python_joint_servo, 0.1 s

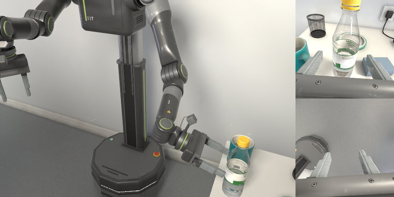R joints 77 -11 33 7 -104 151, 675 26 291, 1 -1 -100, 83 -56 1, 58. L joints 23 29 54 -45 -79 97, 502 664 114, -6 95 -31, 100 6 0, 91. Torso joints 820. Camera 1107 704 673, -77 -38 -51, -43 90 -1
right.servo_j([1.345, -0.185, 0.569, 0.130, -1.820, 2.632])
right.gripper.move(0.058)
left.servo_j([0.393, 0.510, 0.941, -0.786, -1.381, 1.701])
left.gripper.move(0.091)
torso.move(0.820)

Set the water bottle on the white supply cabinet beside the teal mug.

right.servo_j([1.347, -0.185, 0.566, 0.130, -1.818, 2.632])
left.servo_j([0.364, 0.456, 1.112, -0.823, -1.507, 1.622])
